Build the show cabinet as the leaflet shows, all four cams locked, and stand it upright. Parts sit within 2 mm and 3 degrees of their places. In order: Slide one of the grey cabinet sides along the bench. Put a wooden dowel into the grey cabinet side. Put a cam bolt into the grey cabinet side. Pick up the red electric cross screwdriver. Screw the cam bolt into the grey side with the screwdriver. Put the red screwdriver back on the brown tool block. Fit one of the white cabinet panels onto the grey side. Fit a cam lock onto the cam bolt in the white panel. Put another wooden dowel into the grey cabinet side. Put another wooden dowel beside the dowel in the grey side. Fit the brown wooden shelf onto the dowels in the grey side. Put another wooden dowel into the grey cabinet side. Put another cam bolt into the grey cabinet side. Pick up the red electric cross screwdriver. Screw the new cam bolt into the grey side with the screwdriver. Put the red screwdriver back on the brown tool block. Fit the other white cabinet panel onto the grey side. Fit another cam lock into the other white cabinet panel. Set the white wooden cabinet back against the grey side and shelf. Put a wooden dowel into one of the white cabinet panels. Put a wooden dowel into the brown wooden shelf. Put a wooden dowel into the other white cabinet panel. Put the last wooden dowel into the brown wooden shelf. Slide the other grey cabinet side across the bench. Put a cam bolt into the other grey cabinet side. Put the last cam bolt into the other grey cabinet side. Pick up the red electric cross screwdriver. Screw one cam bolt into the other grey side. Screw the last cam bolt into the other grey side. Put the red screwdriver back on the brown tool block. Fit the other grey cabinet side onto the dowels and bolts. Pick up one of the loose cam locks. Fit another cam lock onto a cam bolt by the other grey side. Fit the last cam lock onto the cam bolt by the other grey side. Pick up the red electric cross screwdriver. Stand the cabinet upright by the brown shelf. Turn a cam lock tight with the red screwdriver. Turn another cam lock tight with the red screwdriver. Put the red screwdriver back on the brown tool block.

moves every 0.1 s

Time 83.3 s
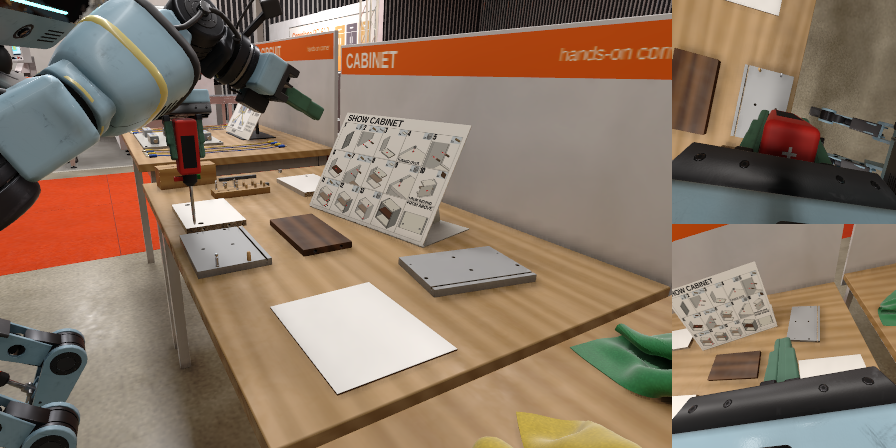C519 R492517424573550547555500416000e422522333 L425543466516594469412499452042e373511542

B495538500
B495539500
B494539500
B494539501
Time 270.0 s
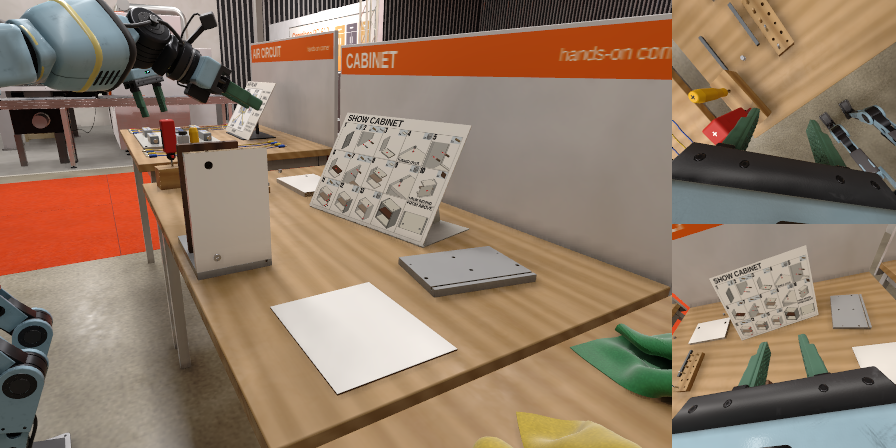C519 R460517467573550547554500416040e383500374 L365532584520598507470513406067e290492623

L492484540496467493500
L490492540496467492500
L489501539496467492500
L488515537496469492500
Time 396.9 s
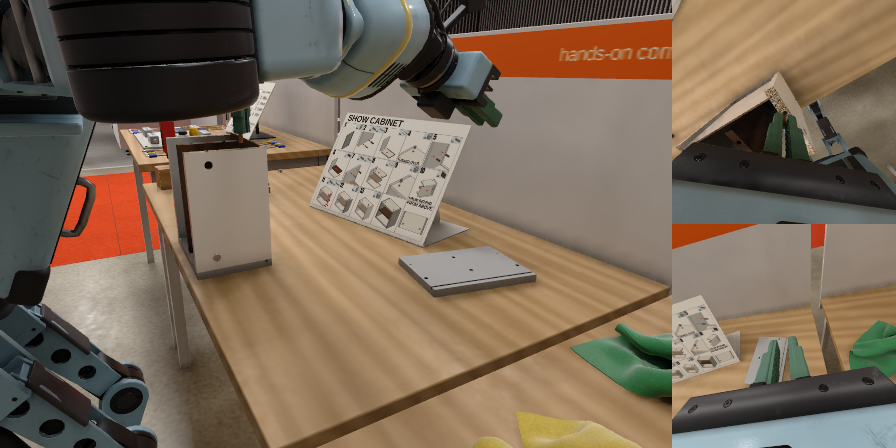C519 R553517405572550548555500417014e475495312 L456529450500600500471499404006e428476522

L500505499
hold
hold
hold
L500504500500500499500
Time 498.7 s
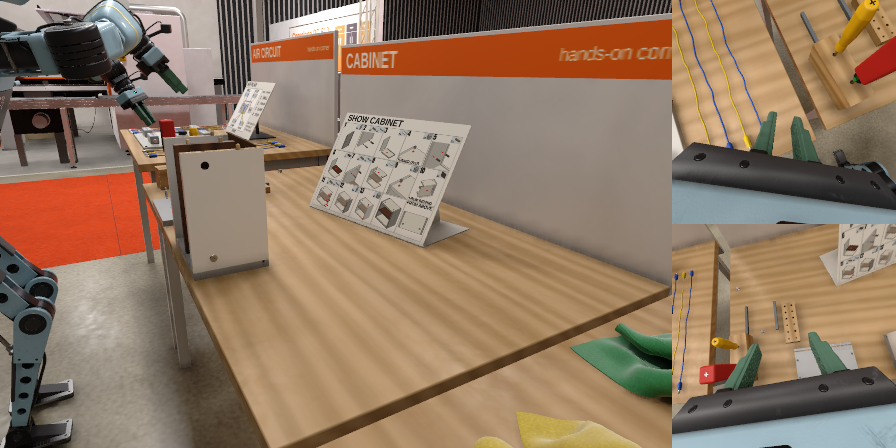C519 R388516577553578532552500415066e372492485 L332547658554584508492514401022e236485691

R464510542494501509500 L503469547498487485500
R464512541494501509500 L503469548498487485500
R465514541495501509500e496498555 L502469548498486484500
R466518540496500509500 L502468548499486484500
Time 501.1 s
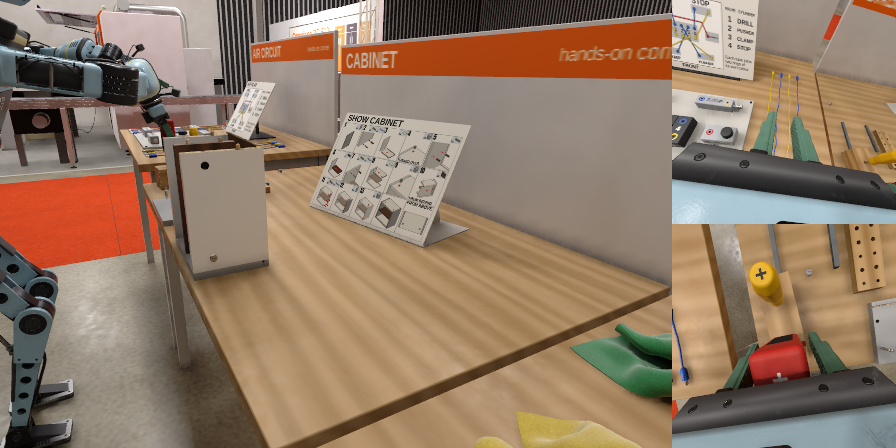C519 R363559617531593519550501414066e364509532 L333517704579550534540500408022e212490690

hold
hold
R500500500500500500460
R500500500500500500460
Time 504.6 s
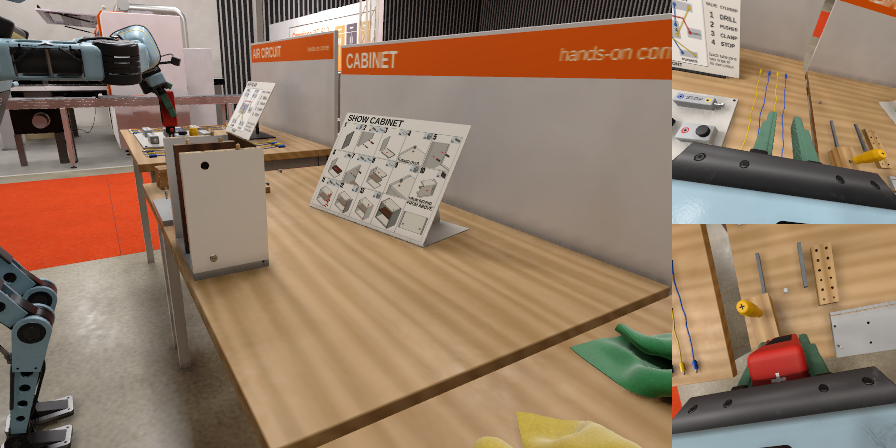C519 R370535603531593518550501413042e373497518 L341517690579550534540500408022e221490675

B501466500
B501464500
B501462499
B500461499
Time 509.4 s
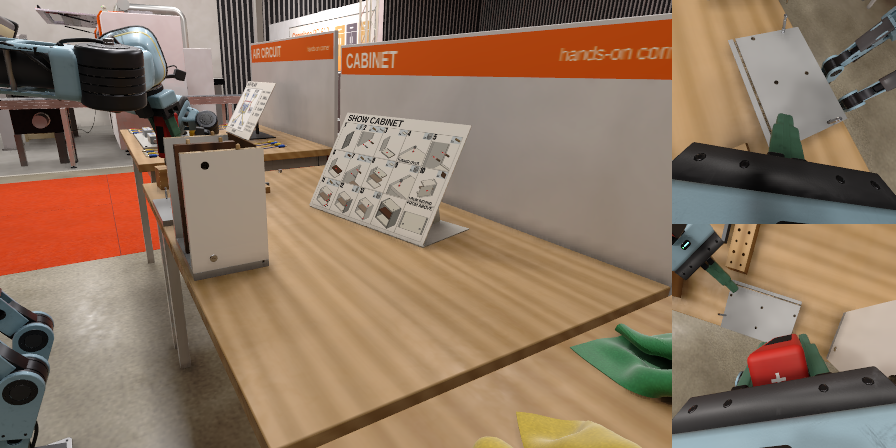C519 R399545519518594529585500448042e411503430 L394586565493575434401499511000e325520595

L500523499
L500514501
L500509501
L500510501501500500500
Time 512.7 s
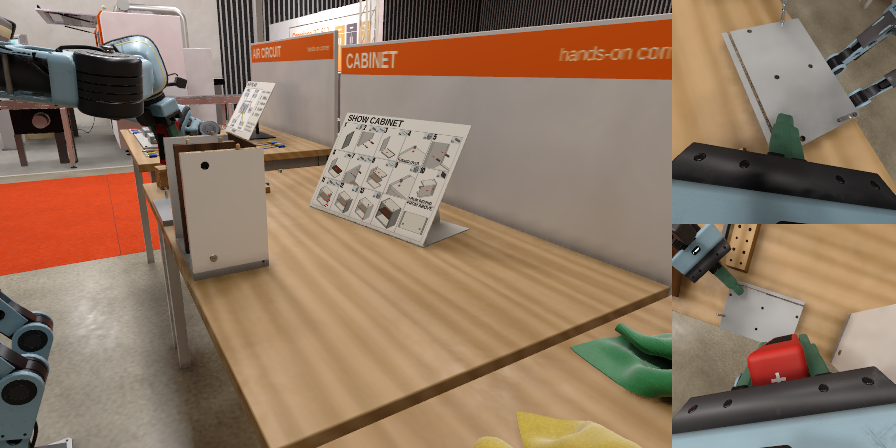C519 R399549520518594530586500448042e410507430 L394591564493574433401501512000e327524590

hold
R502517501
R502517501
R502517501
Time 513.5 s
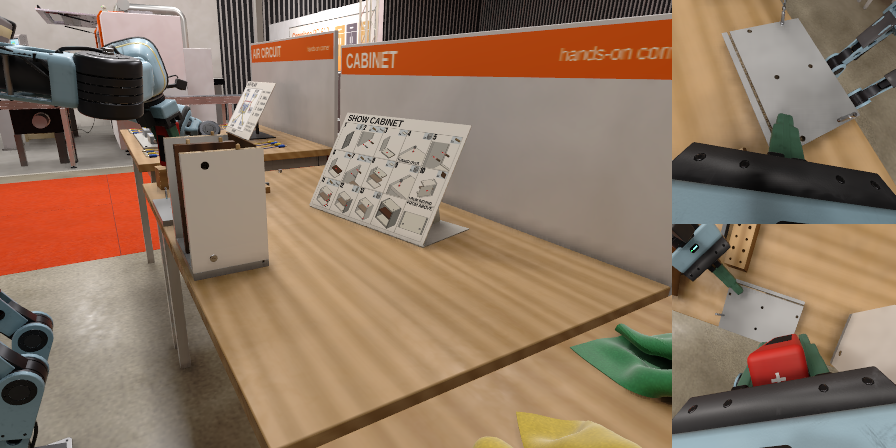C519 R399550520518594530586500449042e410507430 L394591564493574433401501512000e327524590

R502517501
hold
hold
R502516501
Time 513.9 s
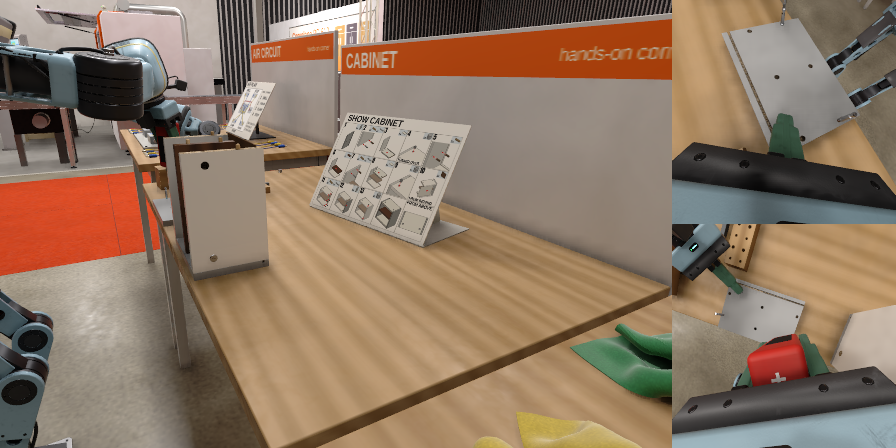C519 R399550520517594530586500450042e410507430 L394591564493574433401501512000e327524590

R503516501
R503516501
hold
hold
R502511501
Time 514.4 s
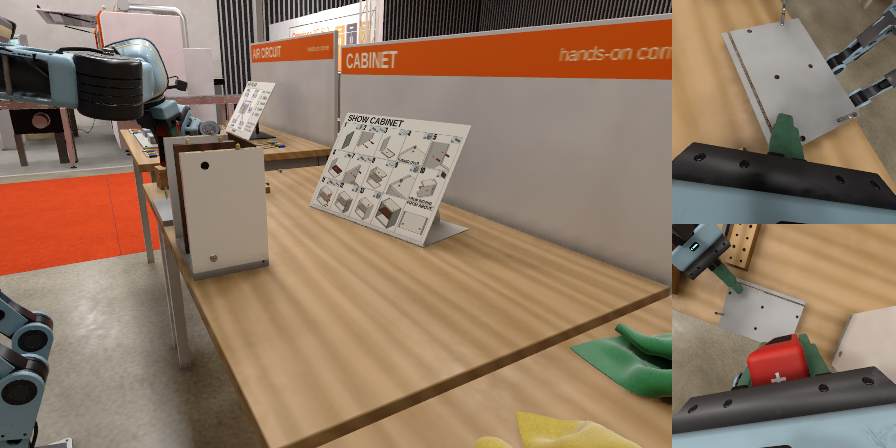C519 R399550521517594530586500450042e410507430 L394591564493574433401501512000e327524590

R502505501
R502494502
R499482506
R492479518e501486520
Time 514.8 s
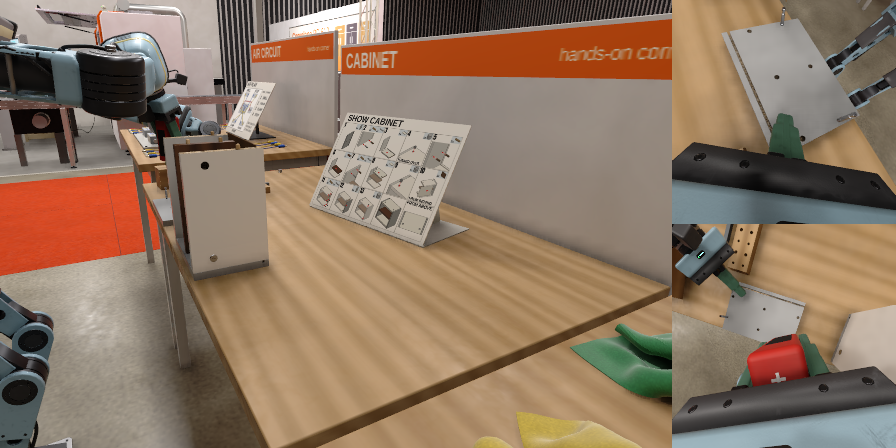C519 R398546522518594530585501448042e410506432 L394591564492573433401501512000e327524591

R486486529e498488534 Le501499500
R479495541e494494546
R476499549e489497553
R474501552e484498557
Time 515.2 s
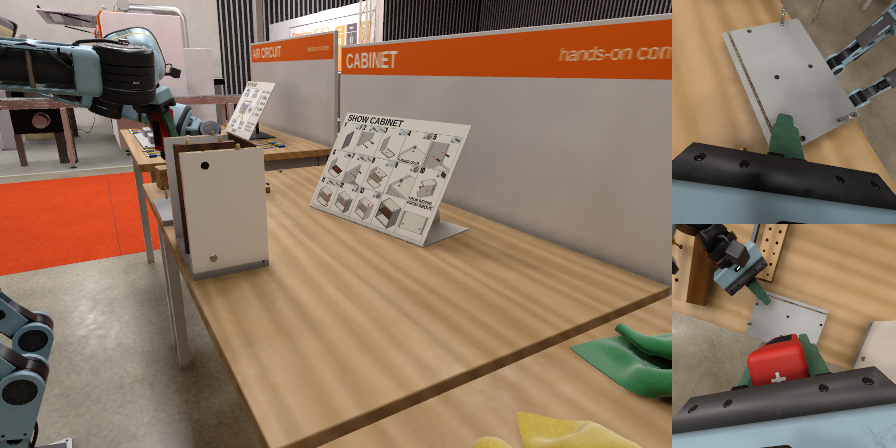C519 R390543537518594529585501448042e408503450 L394591564492573433401501512000e328523591

R473502552500500500500e481498554
R474502550e478498550
R476502547e476498546
R482501536e480498534
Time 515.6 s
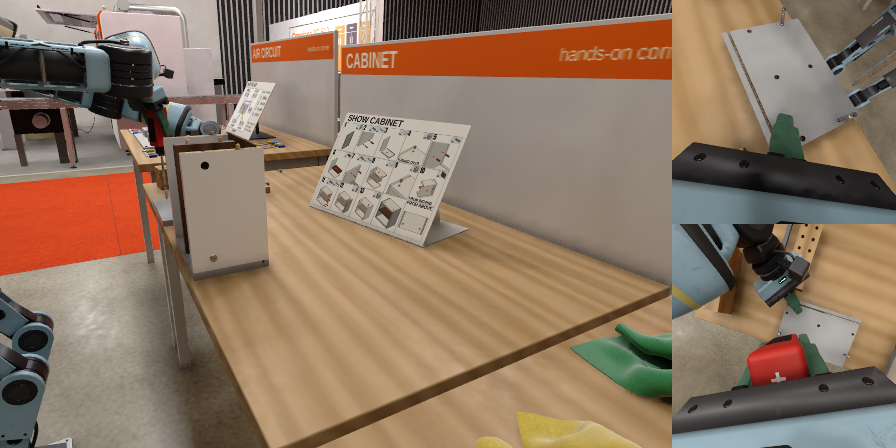C519 R378544558518594529585500448042e398502472 L394591564492573433401501512000e328523591

R489501523
R497500510
hold
hold
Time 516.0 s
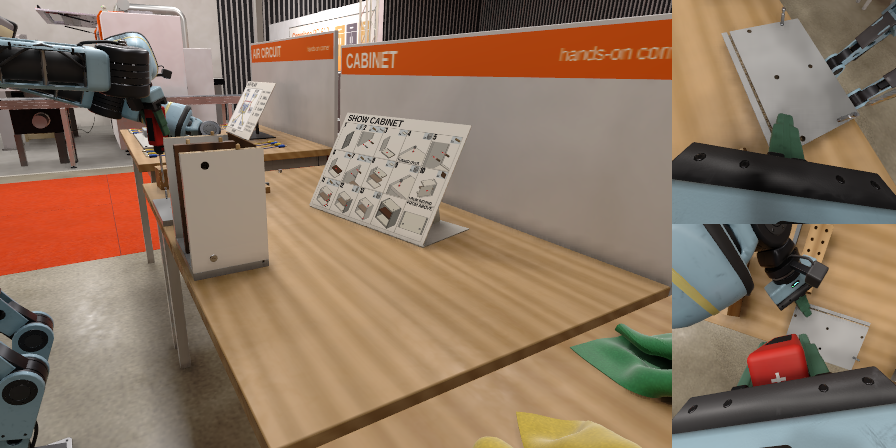C519 R375544564518594530585500448042e394502477 L394591564492573433401501512000e328523591

R501500501
hold
hold
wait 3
R501501500
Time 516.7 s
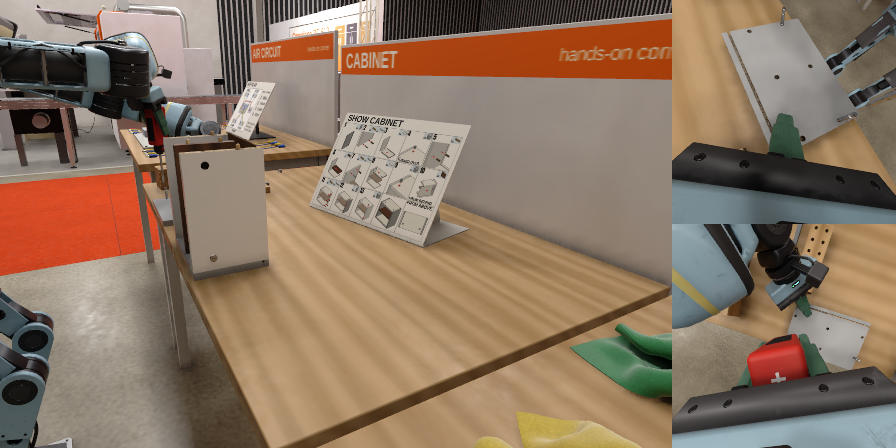C519 R375544564518594530585500448042e394502477 L394591564492573433401501512000e328523591

hold
R501501501
hold
hold
R502505503
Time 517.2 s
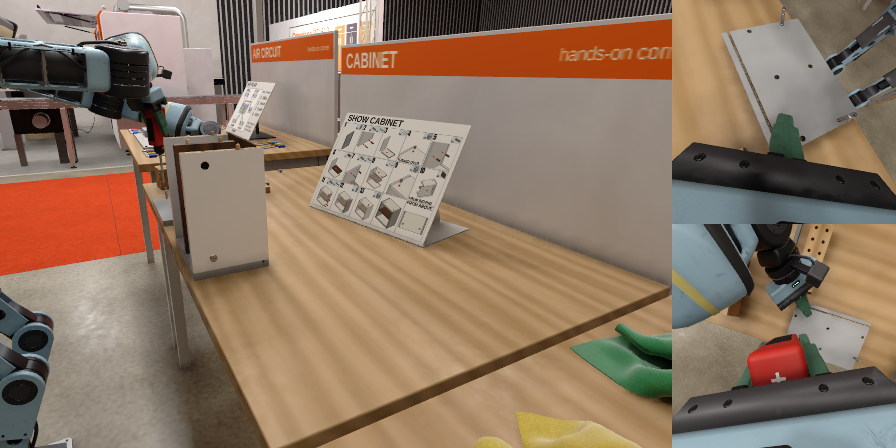C519 R375545564518594530585500448042e394502477 L394591564492573433401501512000e328523591

R502509506499500500500
R502507505
hold
hold
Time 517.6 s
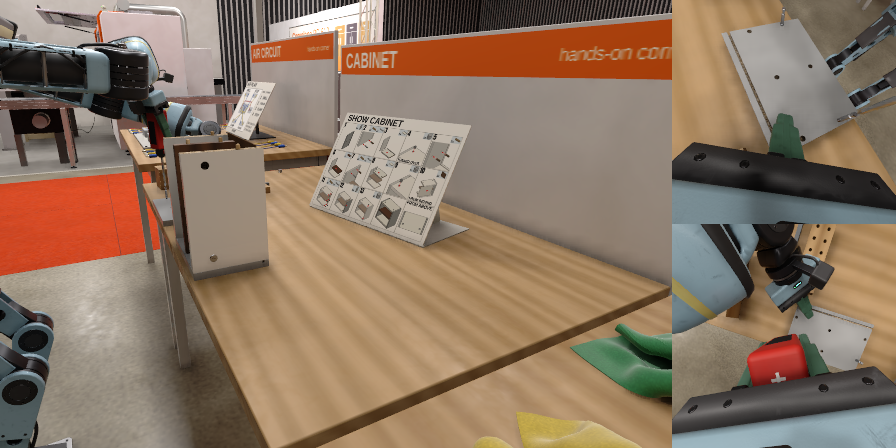C519 R375547566518594529585500448042e393503479 L394591564492573433401501512000e328523591

hold
hold
R501504500
R501508500501500500500
R501510500
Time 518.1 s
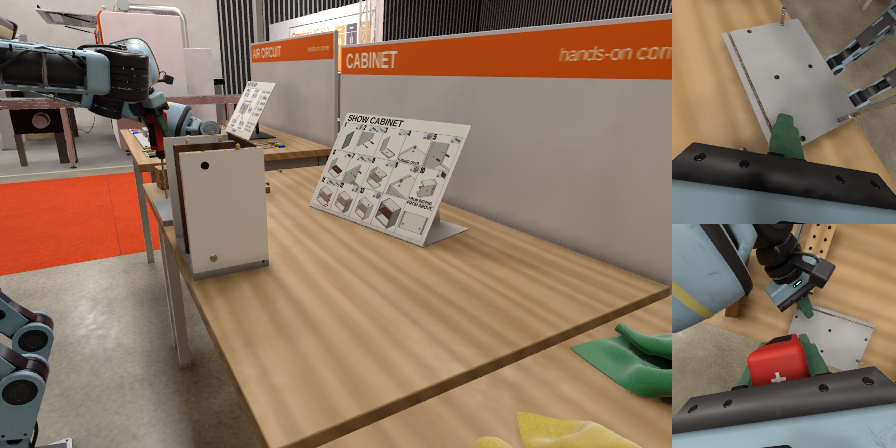C519 R375548566518594530585500448042e393504478 L394591564492573433401501512000e328523591

R501511500
R502514500
R502517500
R502518500
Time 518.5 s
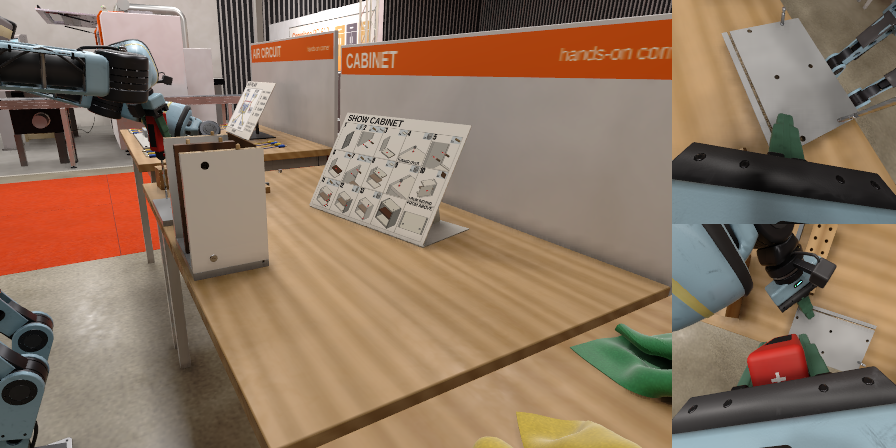C519 R375549566518593531586500448042e394504478 L394591564492574433401501512000e328523591

hold
R503518501
R503519501
hold
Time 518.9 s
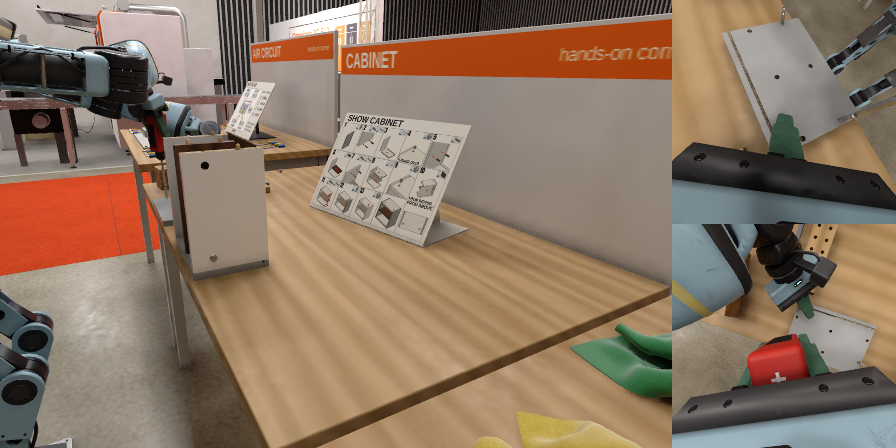C519 R375549565518593530586500448042e394505478 L394591564493574433401501512000e328523591

hold
R503519501
R503519501499502501500
hold
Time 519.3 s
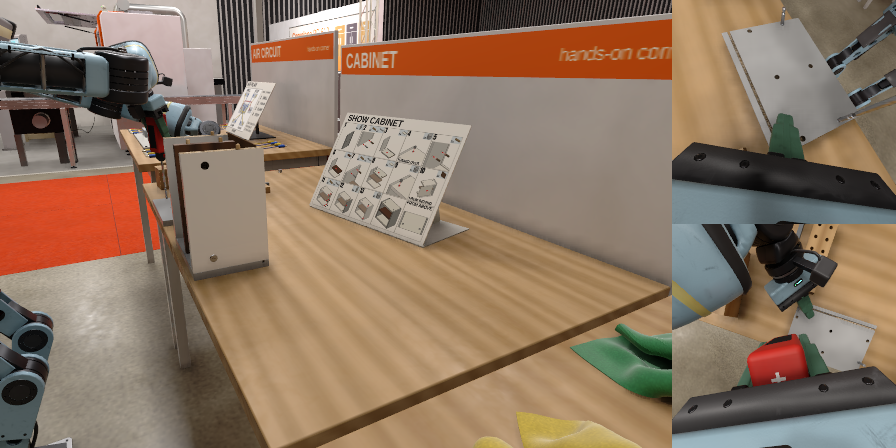C519 R375549565518593530586500449042e394505478 L394591564493574433401501512000e328523591

hold
R502518501
R502518501
R502518501
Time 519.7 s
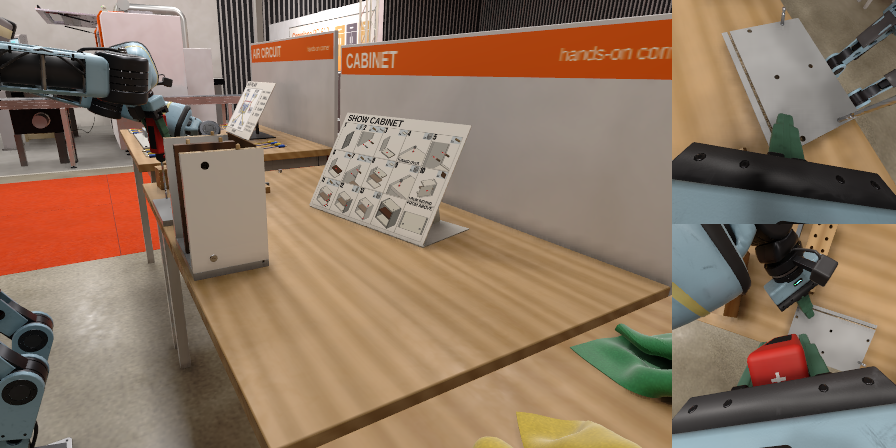C519 R375550565519593530586500448042e393505478 L394591564493574433401501512000e328523591

R503518501
R503518501
R503518501
hold
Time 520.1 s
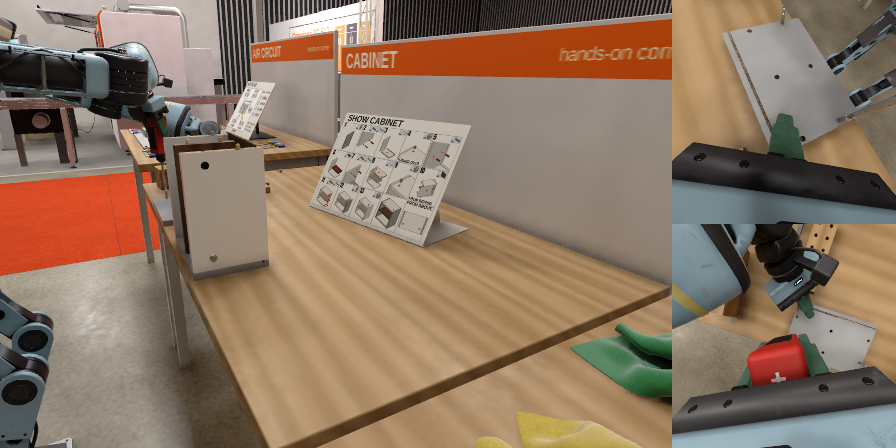C519 R375550566518594530586500448042e393505478 L394591564493574433401501512000e328523591

hold
hold
R503512501
R503505501
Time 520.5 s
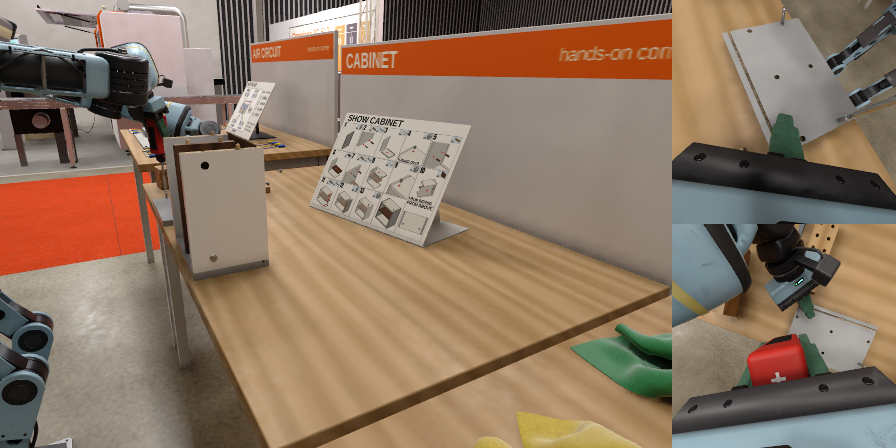C519 R375550566518594530586500449042e394505478 L394591564492574433401501512000e328523591

R503494501
R502483501e500488502
R501480500e500485502
R501484500
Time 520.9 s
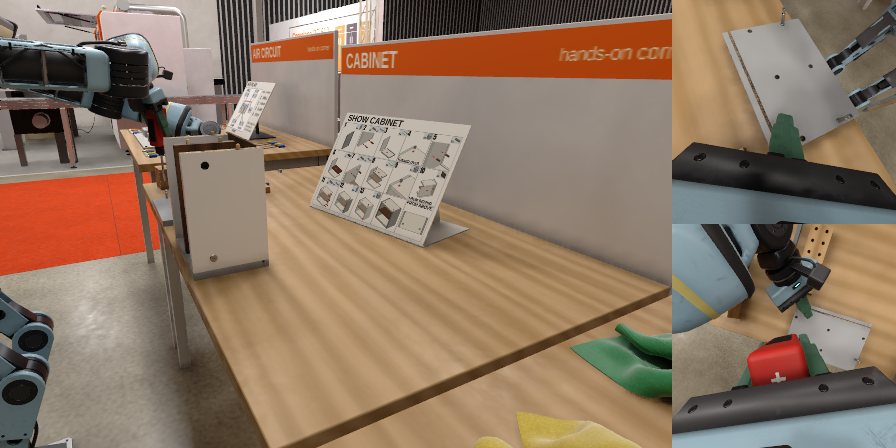C519 R375544565518594529585500447042e394502478 L394591564492573433401501512000e328523591

R501493501
R501498501
hold
hold
R505497494500503500500 L500505500
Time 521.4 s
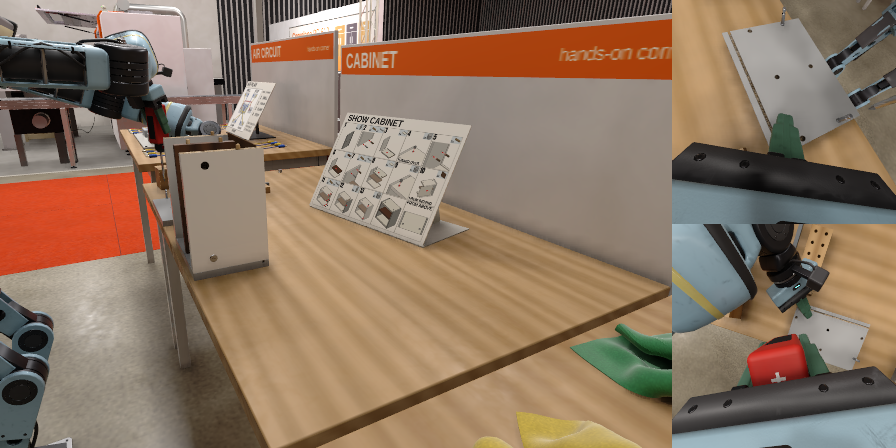C519 R375543566518594529585500447042e394501478 L394591564492573433401501512000e328523591

R511493486500508500500 L499499500
R519486474500515500500 L498487501502498501500
R523480464500521500500 L497474503502496501500
R524478460499523500500e515488475 L490468507505491503500
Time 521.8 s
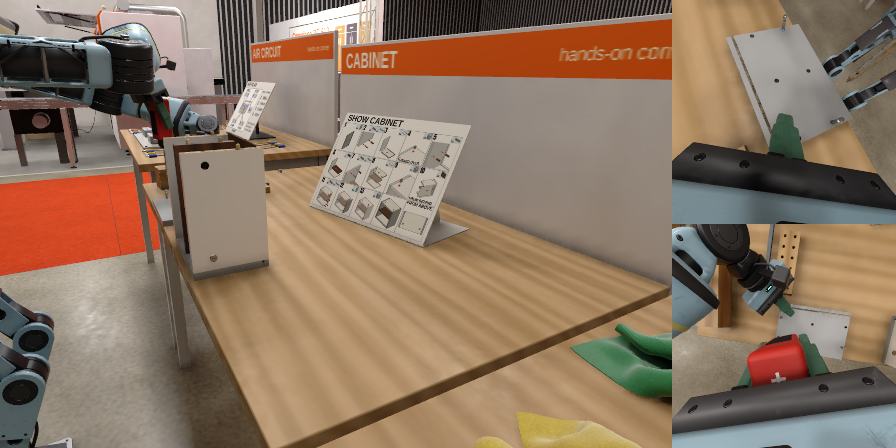C519 R383538556524594525572500431042e399499471 L394586565493575434400499509000e324519596

R523480462499522500500e513488477 L481471511507485505500
R518485470499517500500e510491480 L474472516508478506500
R512490480500512500500 L470473519509473506500
R506494489500507500500 L469471521510470506500e450466532
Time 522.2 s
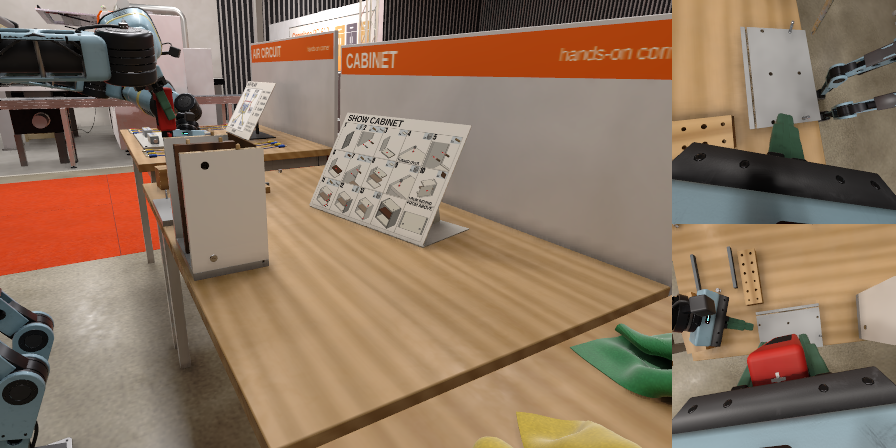C519 R391531543530594518552500415042e403495463 L384573571506582444403492479000e306507612

R502499495 L469471522509468505500e449466526
L473470524508467502500e448470520
L477470527507466500500e450475514
L482470530506466498500
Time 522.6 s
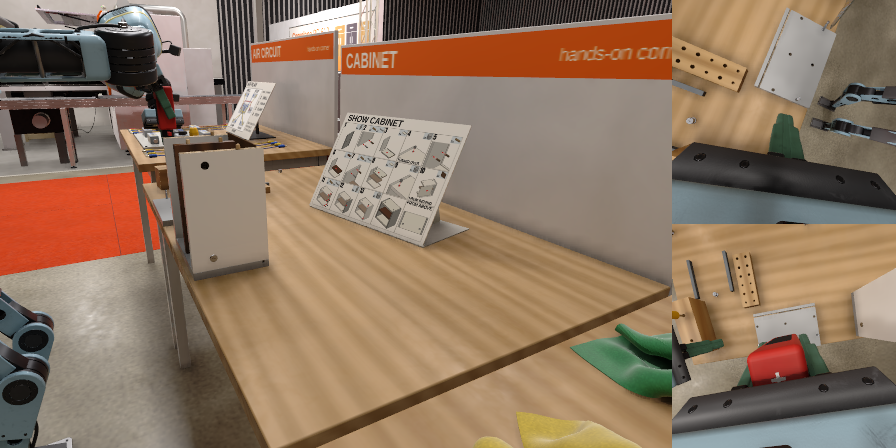C519 R391530542530594517550500413042e404495462 L372560582526589463425495434000e284494621

R500500500 L487469532505466495500
L490469534504467493500
L492468536503467491500
L496467539502467488500
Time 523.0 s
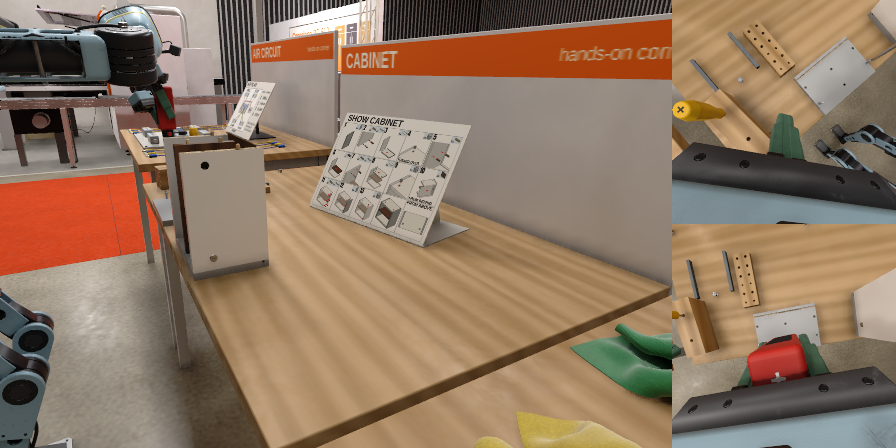C519 R391530542530594517550500413042e404495462 L368548594545588484460504409000e266490622

L501466542502468485500
L507465545501470483500
L510464547499473481500e483498498
L512463548498475478500
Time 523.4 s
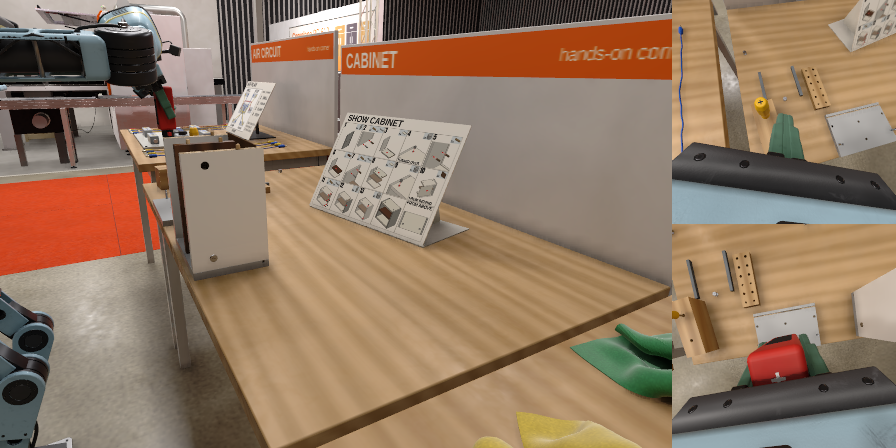C519 R391530542530594517550500413042e404495462 L369532613565575512506510401000e256490621

L512464547499478477500
L509472538499484481500
L506480526499489486500
L504489514500494492500
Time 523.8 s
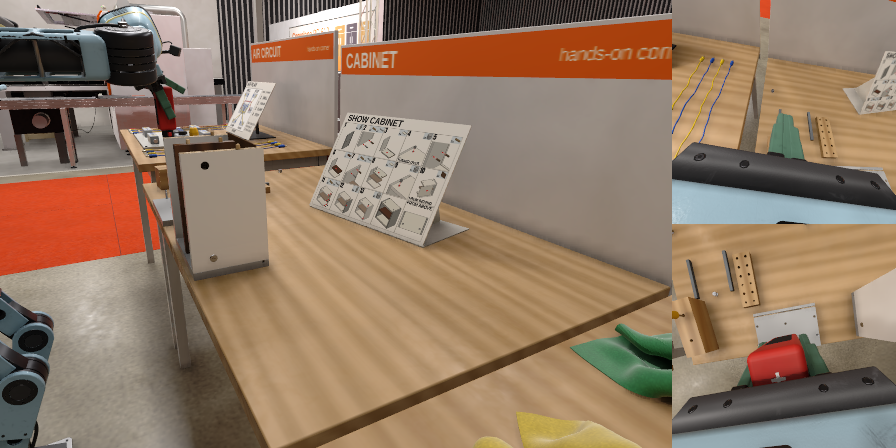C519 R391530542530594517550500413042e404495462 L373518632579552533538501407000e253491620

L502496505500498497500
hold
hold
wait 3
R499498499
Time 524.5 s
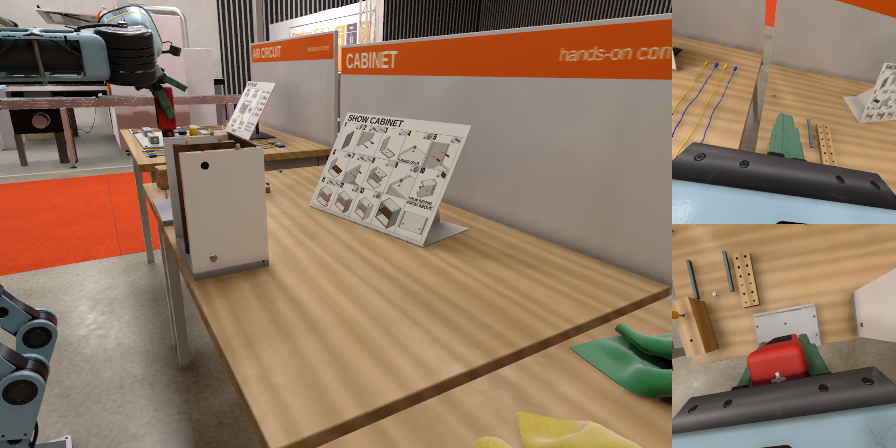C519 R391530542530594517550500413042e404495462 L374517633580550534539500408000e253491620

hold
hold
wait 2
B500503500
B501506500
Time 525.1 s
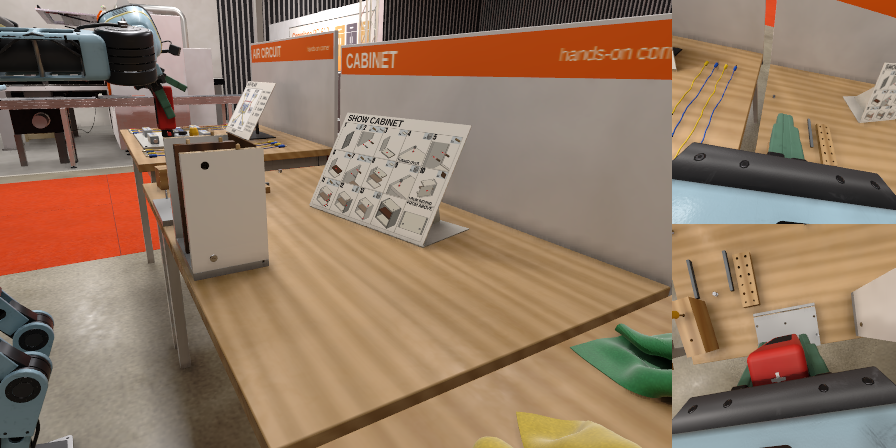C519 R391530542530594517550500413042e403495462 L374517633580550534539500408000e252491621

B502510500
B502514500
B502518500
B503522500
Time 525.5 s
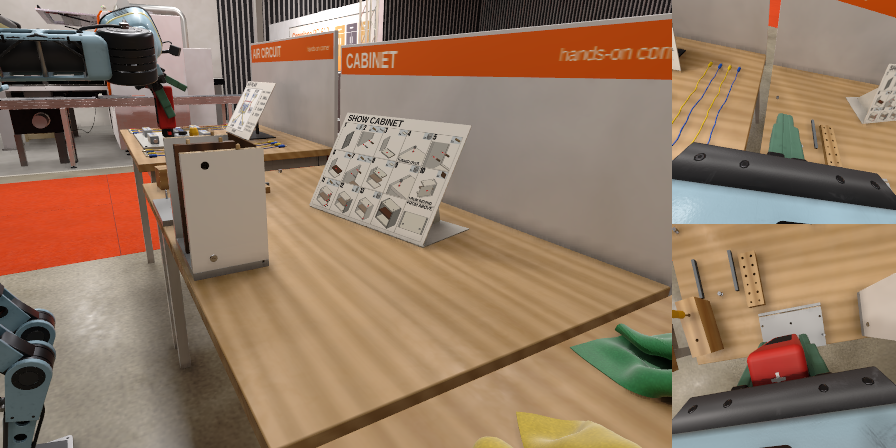C519 R390530546530594517550500413042e402495468 L372517638580550534539500408000e250491626

B504525500
B504528500
L500501501 B504530500
R499499500 B504533500
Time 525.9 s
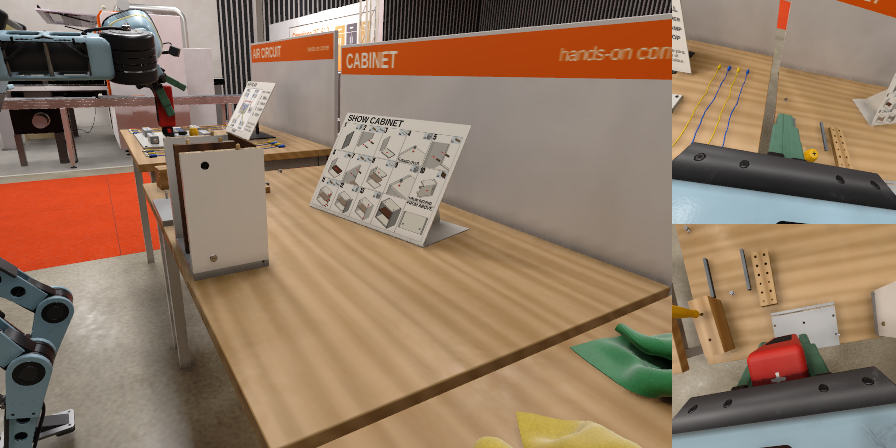C519 R385530558530594517550500413042e397495479 L368517650580550534539500408000e246491637

B505535500
B505536500
B505537500
B506538500
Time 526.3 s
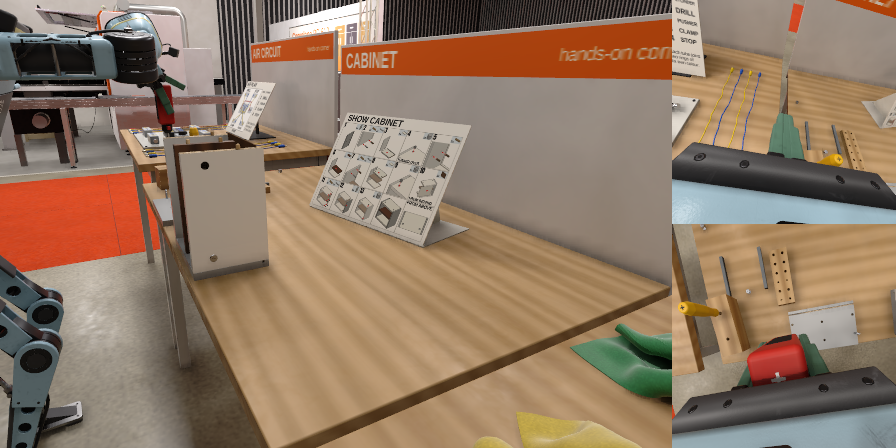C519 R380530571530594517550500414042e392495494 L363517663580550534539500408000e241491652

B506539500
B505539500
B505538500
B505537500
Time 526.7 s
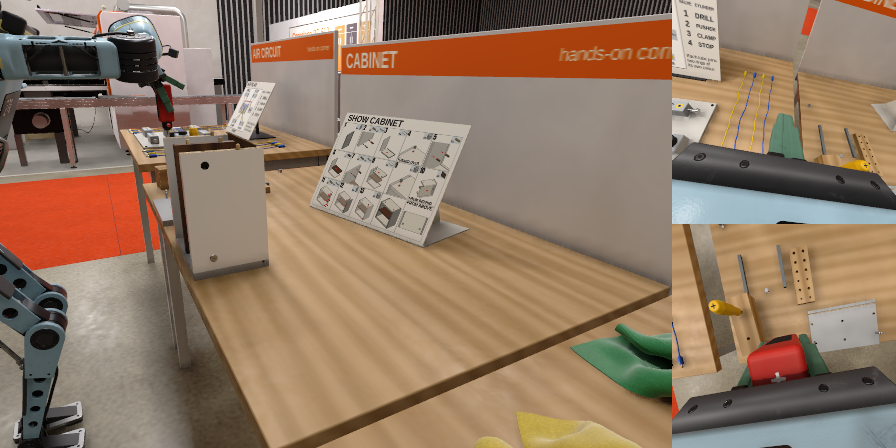C519 R374530589530594517550500413042e386495510 L356517681580550534539500408000e235491668

B505536500
B505534500
B505532500
B504529500
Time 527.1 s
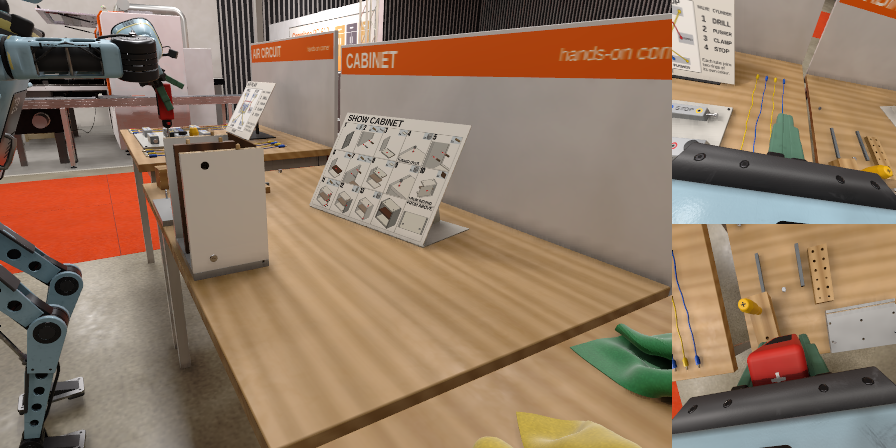C519 R369530603530594517550500413042e381495524 L351517695580550534539500408000e230491682

B504526500
B503523501
B503520501
B502517500
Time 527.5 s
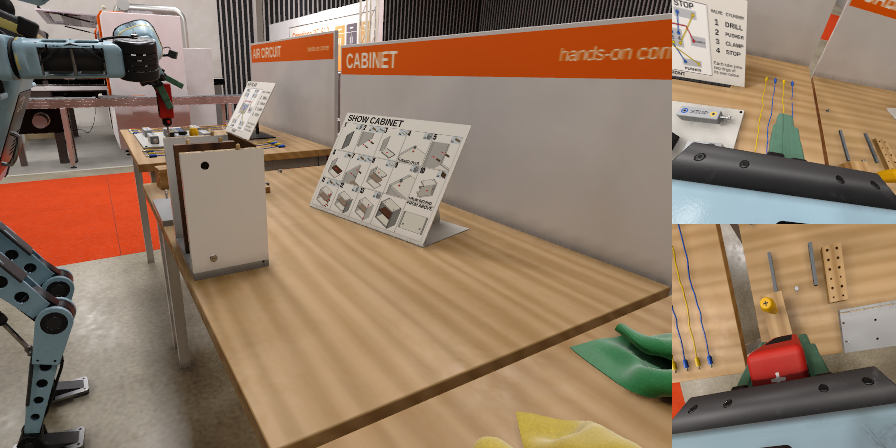C519 R365530612530594517550500414042e378495534 L348517704580550534539500408000e226491692

B502513499
B501509500
hold
hold
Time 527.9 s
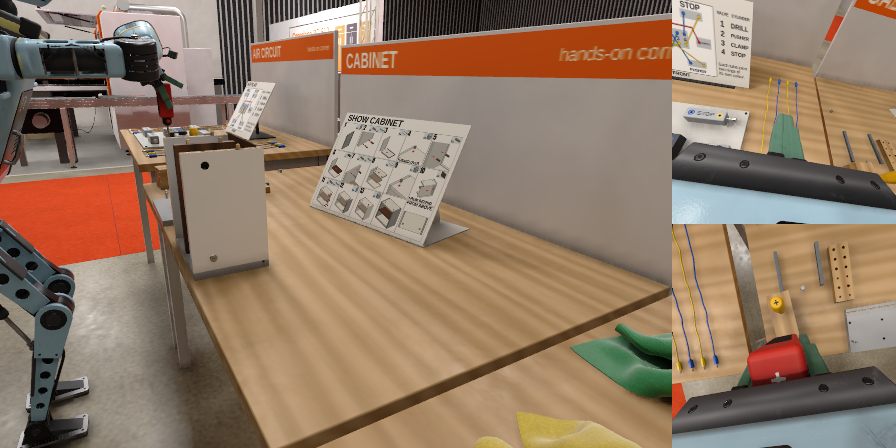C519 R363530617530594517550500414042e376495538 L346517709580550534539500408000e225491696

hold
hold
hold
hold
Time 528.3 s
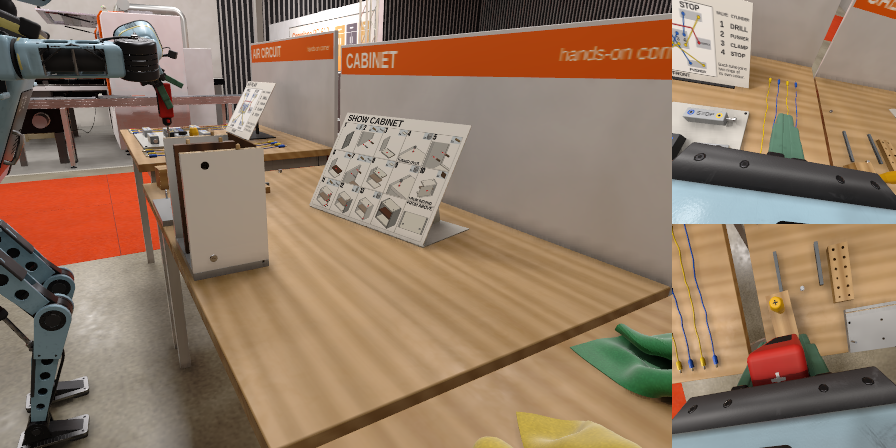C519 R364530617530594517550500414042e376495537 L346517708580550534539500408000e225491695

R500505500
R500512500
R499515501
R499513501
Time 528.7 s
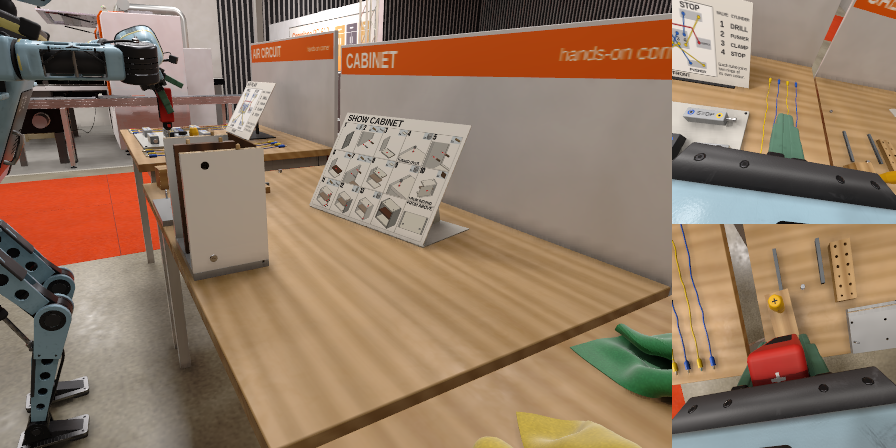C519 R364534617530594517550500414042e376497537 L346517708580550534539500408000e225491696

R499508501
hold
hold
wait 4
R500499499
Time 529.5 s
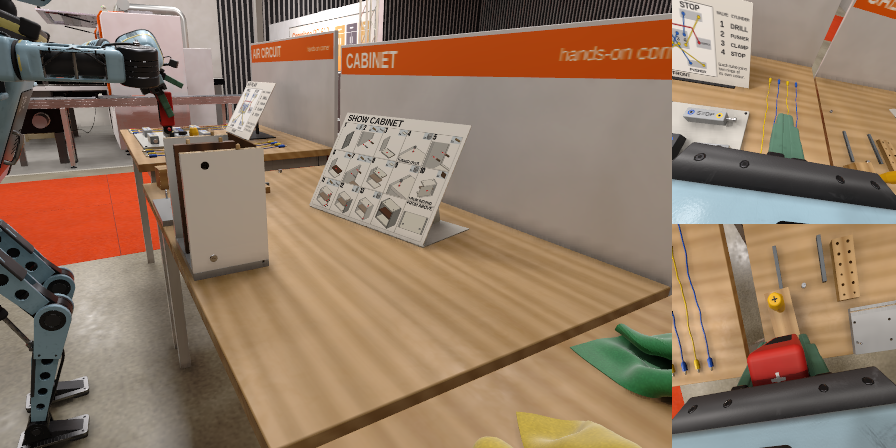C519 R363537617530594517550500414042e376498537 L346517708580550534539500408000e225491696

hold
hold
hold
R499505501
R499512502
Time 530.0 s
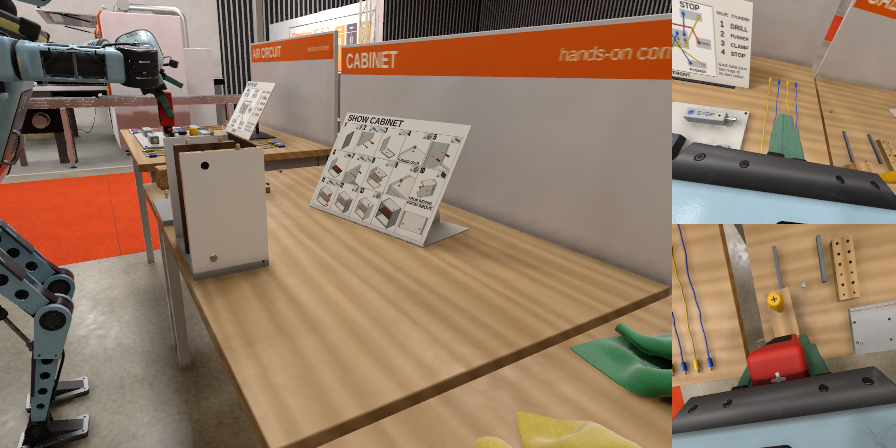C519 R363538617530594517550500414042e376499537 L346517708580550534539500408000e225491696

R499516502
R500518501
R500521501
R500525500
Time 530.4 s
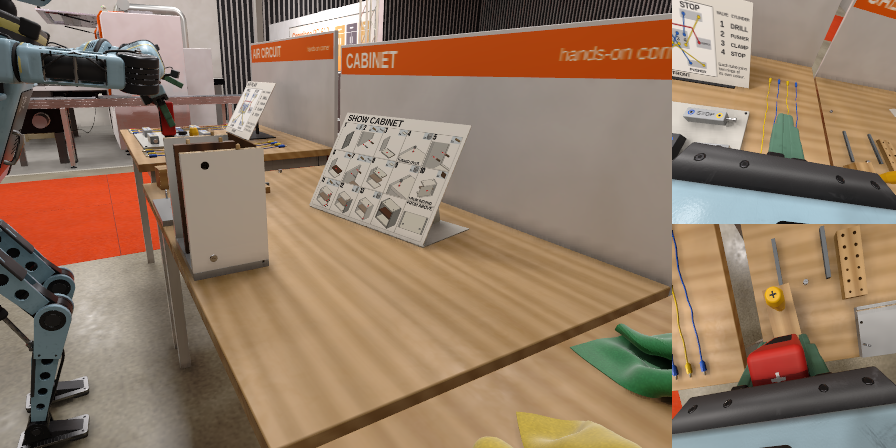C519 R363546618530594517550500414042e376504537 L346517708580550534539500408000e225491696

R500527500e499512498
R500527500e499512498
R500521500e499510499
R500514499e499507499
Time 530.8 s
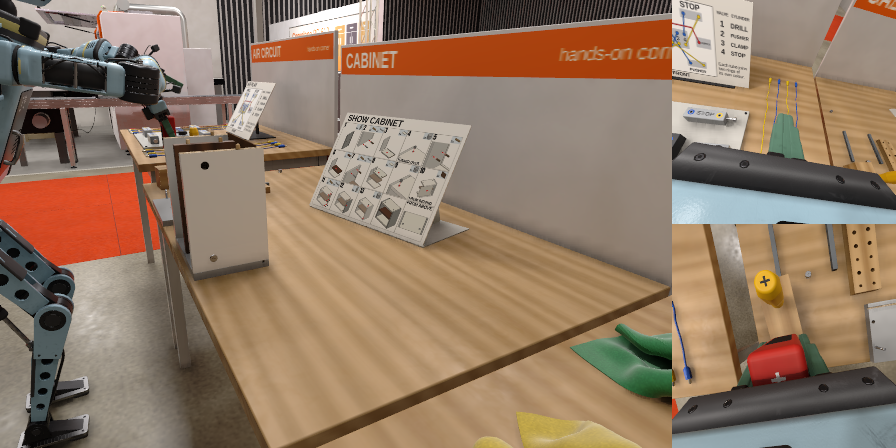C519 R363557618530594517550500414042e375509537 L346517708579550534539500408000e225491696

R500505500
hold
hold
hold
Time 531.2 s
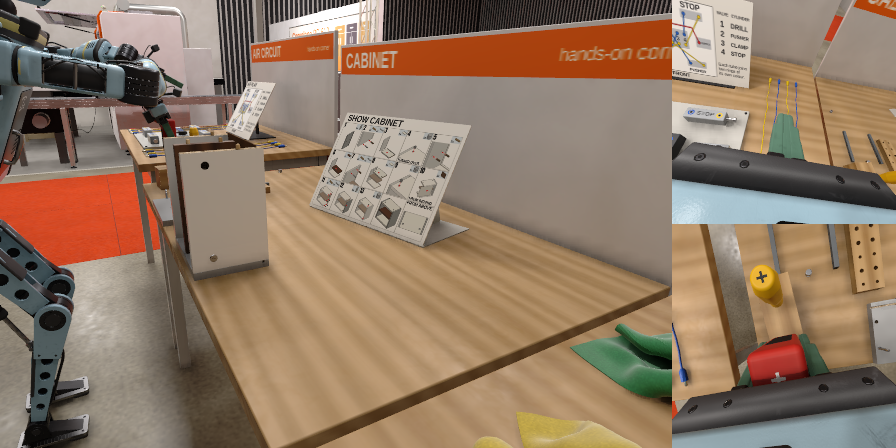C519 R363559618530594517550500414042e375510536 L346517708580550534539500408000e225491695

R499499500500500500524
hold
hold
hold
